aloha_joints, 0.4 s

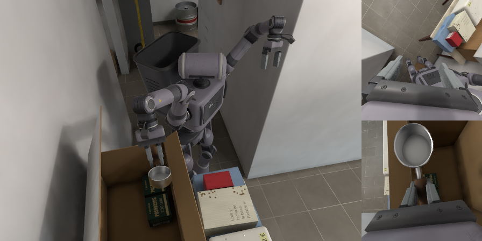R joints 161 6 84 59 46 91 -41, 259 -627 1454, 43 -35 -83, -63 -77 0, 26. L joints 155 36 -106 75 -36 103 31, 360 181 1423, 17 -34 -92, -34 -90 27, 94. Torso joints 431. Camera 631 -951 2182, -42 54 -73, 81 58 -4
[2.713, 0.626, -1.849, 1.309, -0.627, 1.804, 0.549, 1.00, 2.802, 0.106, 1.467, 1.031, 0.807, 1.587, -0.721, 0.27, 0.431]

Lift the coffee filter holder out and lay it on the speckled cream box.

[2.713, 0.627, -1.849, 1.307, -0.627, 1.806, 0.548, 1.00, 2.769, 0.113, 1.548, 0.765, 0.889, 1.703, -0.570, 0.00, 0.430]
